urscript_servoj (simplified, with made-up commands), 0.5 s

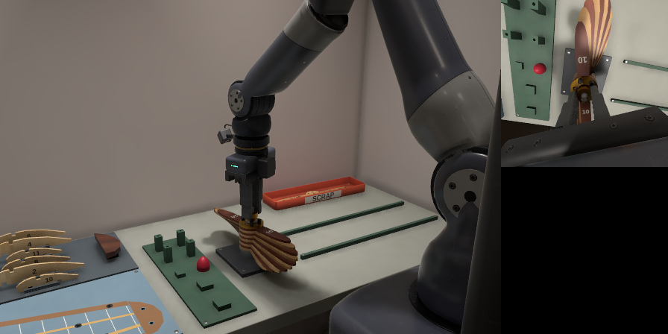R joints -14 39 93 0 48 166, 484 103 108, 0 0 -100, 46 -89 0, 23. Torso joints 519. Base. Camera -277 539 476, 83 -47 -30, -50 -87 0
servoj([-0.2377, 0.6725, 1.6248, 0.0004, 0.8424, 2.9025])
rq_move(201)
set_torso([0.519])
set_base([0.000, 0.000, 0.0000])

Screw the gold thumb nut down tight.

servoj([-0.2406, 0.6728, 1.6228, -0.0025, 0.8463, 2.9161])
rq_move(176)
set_base([0.000, 0.000, 0.0001])
